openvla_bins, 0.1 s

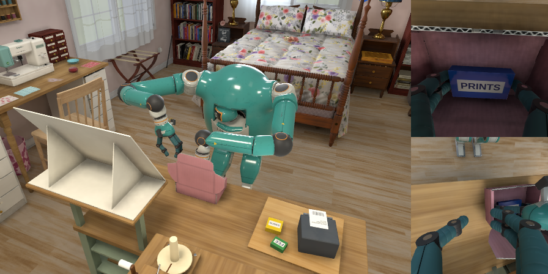R -148 70 1312, 24 88 40, 88 -2 -48, 37, tips 0 -28 145, 12 26 147, -12 26 147. L -27 221 1291, -8 92 38, 91 22 -34, 102, tips 0 63 145, 12 -56 147, -12 -57 147. Base. Camera 884, 1 -85 -52

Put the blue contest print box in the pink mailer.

128 128 128 128 128 128 74 128 128 128 128 128 128 128 128 128 128 128 128 128 128 128 225 128 128 128 128 127 128 128 128 128 128 128 128
